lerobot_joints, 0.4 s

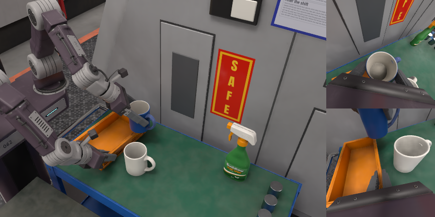R joints -10 45 99 68 47 51, 475 63 914, 7 70 -71, 100 -10 0, 12. L joints -17 22 106 -52 46 100, 514 208 1022, 42 47 -77, 74 -67 -1, 78. Torso joints 635. Camera 1020 -457 1761, -40 65 -65, 85 53 0
{"right_j1.pos": -9.7, "right_j2.pos": 44.5, "right_j3.pos": 98.9, "right_j4.pos": 68.2, "right_j5.pos": 47.1, "right_j6.pos": 51.4, "right_grip.pos": 11, "left_j1.pos": -16.7, "left_j2.pos": 22.2, "left_j3.pos": 105.9, "left_j4.pos": -52.4, "left_j5.pos": 46.5, "left_j6.pos": 100.0, "left_grip.pos": 71, "t1.pos": 634.8}

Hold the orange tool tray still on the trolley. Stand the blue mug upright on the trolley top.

{"right_j1.pos": -9.7, "right_j2.pos": 44.4, "right_j3.pos": 99.2, "right_j4.pos": 68.6, "right_j5.pos": 47.0, "right_j6.pos": 50.7, "right_grip.pos": 7, "left_j1.pos": -9.8, "left_j2.pos": 34.3, "left_j3.pos": 94.7, "left_j4.pos": -55.0, "left_j5.pos": 40.9, "left_j6.pos": 96.5, "left_grip.pos": 61, "t1.pos": 634.9}
